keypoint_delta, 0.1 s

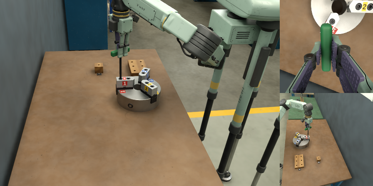R -55 477 1018, 0 100 0, 65 0 -76, 17. Base. Camera 1544, 3 55 83, 100 -5 0

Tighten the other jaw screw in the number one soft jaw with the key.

R500500499505500479495500522 B500500500
